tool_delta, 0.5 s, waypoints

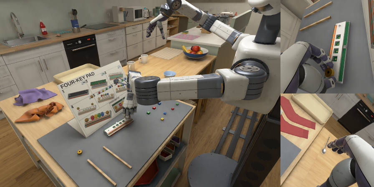R 92 231 1066, 0 100 0, -83 0 56, 96, tips 15 -12 123, 21 106 124, 4 106 125, -13 107 122, -28 104 102. L -84 585 705, 0 100 0, 20 0 98, 18, tips 16 -30 123, 24 -63 125, 6 -64 125, -10 -42 59, -22 -40 54. Base. Camera 633, -1 53 85, 100 3 0

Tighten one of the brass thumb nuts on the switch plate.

R500499500 L498500501500499577482t504461480i496521491m499520490r500501500l501499500 B500500500
